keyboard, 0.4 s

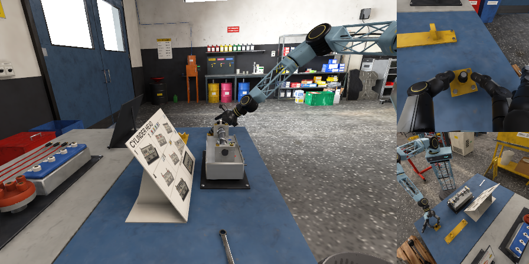R 83 420 1243, -73 63 26, 31 -3 95, 35, tips 0 -30 176, 30 125 157, 0 28 178, -30 125 157. Base. Camera 465, -1 33 94, 100 3 0

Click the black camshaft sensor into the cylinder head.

> x14 thumb 0 6 0 middle 0 -7 0
